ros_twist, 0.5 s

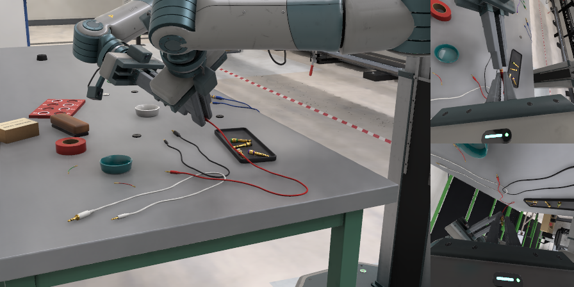R 662 129 116, -47 80 -37, -81 -56 -18, 14. L 648 164 106, -41 -57 -71, -78 -18 59, 7. Base. Camera 1053 1083 387, -40 -86 -32, -91 42 1

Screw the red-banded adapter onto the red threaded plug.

right_twist: {linear: {x: -0.001, y: 0.000, z: 0.001}, angular: {x: 0.96, y: -1.68, z: 0.78}}
right_gripper: {position: 0.014}
left_twist: {linear: {x: 0.000, y: 0.000, z: 0.000}, angular: {x: 0.00, y: 0.00, z: 0.00}}
left_gripper: {position: 0.000}
cmd_vel: {linear: {x: 0.000, y: 0.000}, angular: {z: 0.000}}
